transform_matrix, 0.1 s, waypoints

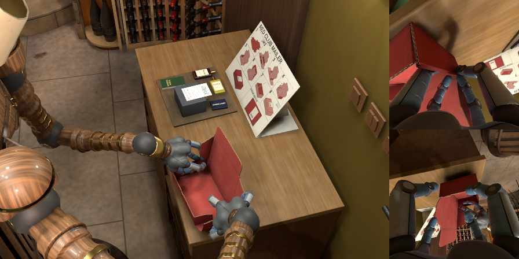R 611 -224 960, 12 54 -83, -46 77 44, 97, tips 0 -64 179, 51 0 179, 0 53 179, -85 1 179. L 634 76 869, 70 -1 -71, -15 97 -17, 20, tips 0 19 178, 26 1 181, 0 -21 179, -19 2 178. Base. Camera 224 -901 2329, 24 59 -77, 93 -38 0
right matrix: -0.881 -0.459 0.115 0.611 -0.332 0.772 0.542 -0.224 -0.338 0.439 -0.832 0.960; gripper: 0.097; thumb: 0.000 -0.064 0.179; index: 0.051 0.000 0.179; middle: 0.000 0.053 0.179; ring: -0.085 0.001 0.179
left matrix: -0.693 -0.154 0.704 0.634 -0.231 0.973 -0.014 0.076 -0.683 -0.173 -0.710 0.869; gripper: 0.020; thumb: 0.000 0.019 0.178; index: 0.026 0.001 0.181; middle: 0.000 -0.021 0.179; ring: -0.019 0.002 0.178
base: 0.000 0.000 0.000

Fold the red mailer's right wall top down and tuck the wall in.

right matrix: -0.962 -0.200 0.186 0.612 -0.059 0.818 0.573 -0.235 -0.267 0.540 -0.798 0.955; gripper: 0.060; thumb: 0.000 -0.044 0.179; index: 0.031 0.000 0.179; middle: 0.000 0.032 0.179; ring: -0.086 0.000 0.179
left matrix: -0.716 -0.154 0.681 0.633 -0.228 0.973 -0.020 0.074 -0.660 -0.169 -0.732 0.862; gripper: 0.005; thumb: 0.000 0.004 0.170; index: 0.010 0.011 0.172; ring: 0.003 0.006 0.166
